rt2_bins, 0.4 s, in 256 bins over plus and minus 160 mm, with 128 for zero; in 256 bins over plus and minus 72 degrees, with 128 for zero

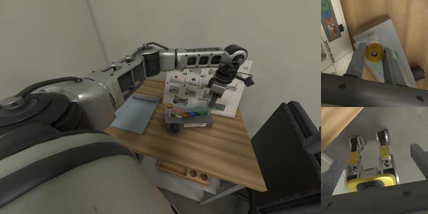R 300 -100 324, 0 0 -100, 0 -100 0, 110. L 539 155 130, 0 0 -100, -99 -15 0, 27. Base. Head 45 43. Camera 99 59 459, 52 52 -68, 71 -71 0

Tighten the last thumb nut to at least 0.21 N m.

0 128 128 128 128 128 128 0 128 128 128 128 128 47 211 128 128 128 128 128
